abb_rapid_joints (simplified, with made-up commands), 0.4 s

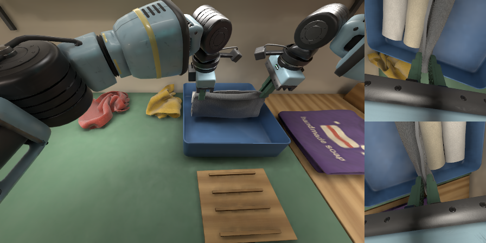R joints 138 46 -94 88 92 -83 -49, 628 -279 152, 28 6 -96, 96 0 28, 7. L joints 135 -3 -89 60 86 -86 -26, 625 -66 147, 29 -4 -96, -96 -1 -29, 13. Torso joints 311. Base. Head 0 45. Camera 225 0 414, 71 0 -71, 0 -100 0
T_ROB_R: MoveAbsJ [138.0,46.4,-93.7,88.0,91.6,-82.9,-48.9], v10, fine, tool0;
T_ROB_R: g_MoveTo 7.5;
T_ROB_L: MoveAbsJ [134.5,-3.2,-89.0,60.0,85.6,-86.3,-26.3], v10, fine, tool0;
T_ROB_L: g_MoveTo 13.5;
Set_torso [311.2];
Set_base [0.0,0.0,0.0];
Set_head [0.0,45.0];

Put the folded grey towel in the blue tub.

T_ROB_R: MoveAbsJ [136.6,46.1,-93.9,87.3,90.5,-81.4,-49.1], v40, fine, tool0;
T_ROB_R: g_MoveTo 5.5;
T_ROB_L: MoveAbsJ [133.2,-3.5,-89.4,59.0,84.5,-85.1,-26.9], v40, fine, tool0;
T_ROB_L: g_MoveTo 9.5;
Set_base [-0.1,0.1,0.0];
Set_head [0.0,44.8];
